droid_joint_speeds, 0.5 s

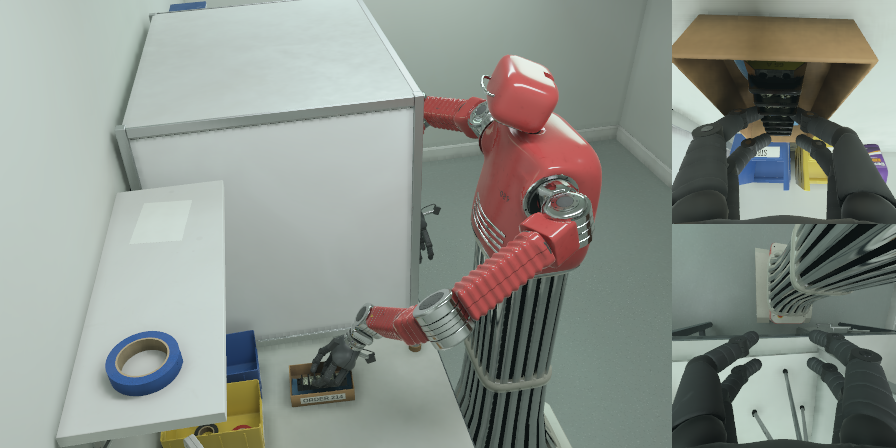R joints 53 69 -89 138 70 -69 -26, 222 -215 136, -18 23 -96, -5 97 24, 55, tips 19 -35 147, 18 36 147, -18 36 147, -18 -36 147. L joints 74 26 -121 88 24 -49 11, 586 133 40, 61 -3 -79, 5 100 0, 27, tips 18 13 147, 18 -30 146, -18 -23 147, -18 23 147. Torso joints 585. Camera 648 1299 1365, -9 -81 -58, -99 15 -5

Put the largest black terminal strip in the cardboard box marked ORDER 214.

[0.00, 0.00, 0.00, 0.00, 0.00, 0.00, 0.00, 0.56, 0.000, 0.000, 0.000, 0.000, 0.000, 0.000, 0.000, 0.000, 0.000, 0.000, 0.000, 0.000, -0.06, -0.03, 0.01, -0.08, -0.04, 0.04, 0.01, 0.90, 0.000, 0.000, 0.000, 0.000, 0.000, 0.000, 0.000, 0.000, 0.000, 0.000, 0.000, 0.000, 0.000]
